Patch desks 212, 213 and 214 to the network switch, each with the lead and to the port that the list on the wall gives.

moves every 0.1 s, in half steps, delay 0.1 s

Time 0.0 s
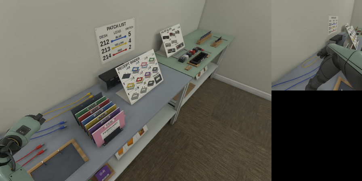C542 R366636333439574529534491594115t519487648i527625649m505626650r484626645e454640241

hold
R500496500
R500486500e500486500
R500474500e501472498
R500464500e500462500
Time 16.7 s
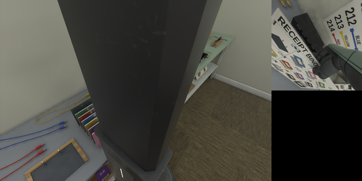C542 R501627478557582503435542564008t520544647i530571649m508571648r487548578e514594383

Rt500496502i500501501m500500501
Rt500500502i500497501m500497501
Rt500504500m500495500
Rt500506500i500494500m500495500
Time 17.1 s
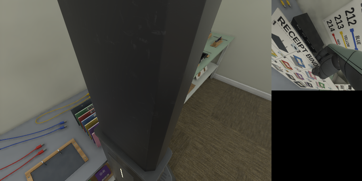C542 R501627478557582503435542564010t520541649i531571650m508570650r487548580e514594383

Rt500506500i500494500m500495500
Rt500502500i500494500m500495500
Rt500502499i500498499m500500499
R500500500t501512496i499495498m500496498r500500499
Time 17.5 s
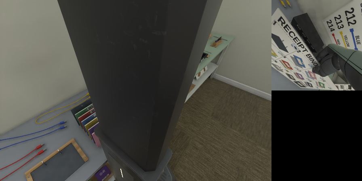C542 R501626478557582503435542564001t520545649i531564651m508565650r487548580e514594383

Rt503526489i497490495m499490494r500500496
Rt505537482i496483492m498483491
Rr500500496
R501498498i496482492m500483491r500500497
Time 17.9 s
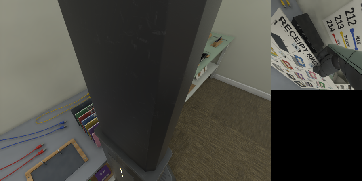C542 R501627478556582503435542564000t519548648i531563650m505565649r487548576e514594383

R512488486503500502500i496483492r500500497
R525478475508500507500r500500497
R534474468509500509500m504483490r500501497
R536470465510500510500
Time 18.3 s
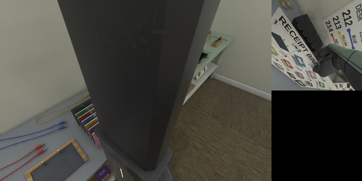C542 R504624474553584507433537565000t520548648i533563649m503564649r487549572e516596379

R535468467509500509500r500501497
R531466474507500508500
R532458493504498505500t503536482i493482491r500501498
R535454515502494501500
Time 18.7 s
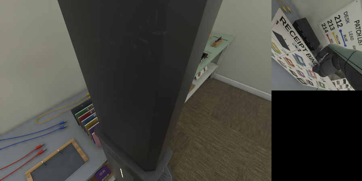C542 R511617468547587513430527566000t520547648i533563650m502562648r487550569e521599371

R551470536498488499500r499502499
R571490549498484499500
R582498555499482497500t503534483
R582498555501480498500
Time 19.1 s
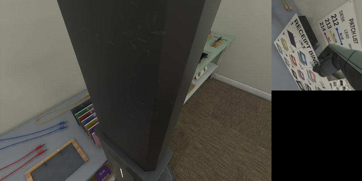C542 R524612476545587518424527559000t520549648i523566650m503561647r486552568e524597378

R580498554500480500500t501533484i503478490m504487492
R579498551500480500500
R580496554503480499500
R580498554503480499500t499533484i504477490
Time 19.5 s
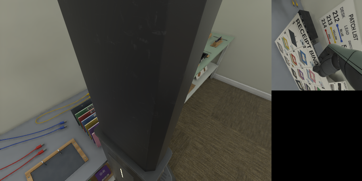C542 R543612489542587524416528546000t520549648i522566650m504561648r486552568e533592389

R580498554500480500500
R581496552500480500500
R581496552503480499500t497533484i500478490m502487493
R578496553503480499500
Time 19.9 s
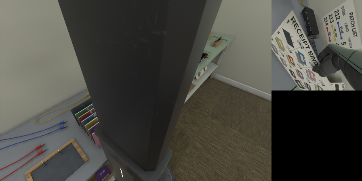C542 R561612501537587531409528532000t521549648i527565650m504562648r486552568e543583400

R573496550500482500500
R570496546500484500500t496534483i496481491m502485491
R564498541503484499500
R554496535503486499500t496535482i494483492m500486491
